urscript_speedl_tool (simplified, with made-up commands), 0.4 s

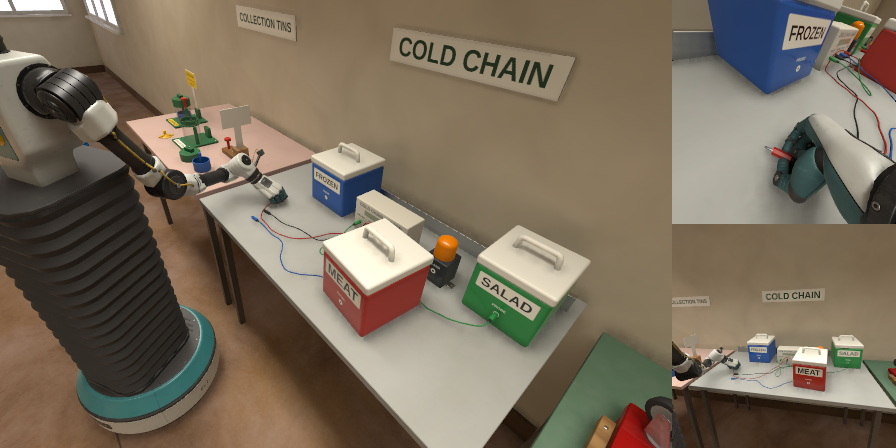R -212 775 1205, 16 93 33, 90 0 -44, 2, tips 17 33 106, 19 57 107, 6 44 73, -10 40 65, -21 40 58. Base. Camera 771, 2 60 80, 100 -4 0

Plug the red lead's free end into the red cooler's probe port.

speedl(in_tool([0.009, 0.000, -0.020, 0.00, 0.00, 0.00]), a=5)
rq_move(255)
set_thumb([0.003, 0.013, -0.004])
set_index([0.003, -0.010, -0.005])
set_middle([0.000, 0.000, -0.006])
set_ring([0.000, 0.000, -0.006])
set_little([-0.001, 0.000, -0.006])
set_base([0.000, 0.000, 0.000])
